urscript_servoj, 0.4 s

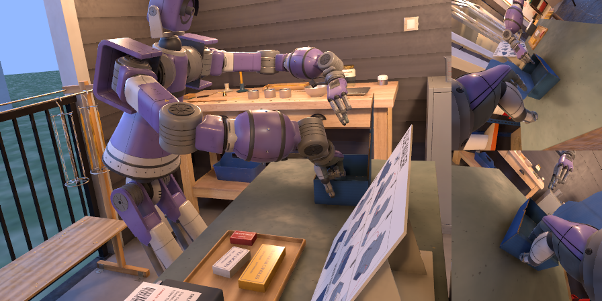R joints 88 38 -78 70 114 -54 -78, 569 -109 44, 17 13 -98, 0 99 13, 7, tips 15 32 124, 16 62 124, 7 45 62, -10 43 57. L joints 95 61 -78 90 119 -50 -79, 553 209 151, 38 -13 -92, -4 99 -15, 37, tips 15 -11 124, 15 -83 126, 7 -43 74, -10 -41 66. Torso joints 468. Base. Camera 763 -1093 468, -43 86 -28, 90 41 -11
servoj([1.5336, 0.6659, -1.3684, 1.2282, 1.9965, -0.9414, -1.3591]) # right
rq_move(237) # right
set_thumb([0.015, 0.032, 0.124]) # right
set_index([0.016, 0.062, 0.124]) # right
set_middle([0.007, 0.045, 0.062]) # right
set_ring([-0.010, 0.043, 0.057]) # right
servoj([1.6654, 1.0625, -1.3600, 1.5738, 2.0713, -0.8779, -1.3806]) # left
rq_move(157) # left
set_thumb([0.015, -0.011, 0.124]) # left
set_index([0.015, -0.083, 0.126]) # left
set_middle([0.007, -0.043, 0.074]) # left
set_ring([-0.010, -0.041, 0.066]) # left
set_torso([0.468])
set_base([0.000, 0.000, 0.0000])

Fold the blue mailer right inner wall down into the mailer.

servoj([1.5338, 0.6686, -1.3690, 1.2352, 1.9947, -0.9397, -1.3540]) # right
rq_move(212) # right
set_thumb([0.015, 0.024, 0.124]) # right
set_index([0.015, 0.069, 0.125]) # right
set_middle([0.007, 0.043, 0.073]) # right
set_ring([-0.010, 0.040, 0.066]) # right
servoj([1.6646, 1.0611, -1.3599, 1.5712, 2.0722, -0.8785, -1.3821]) # left
rq_move(156) # left
set_index([0.015, -0.083, 0.125]) # left
set_base([0.000, 0.000, 0.0003])
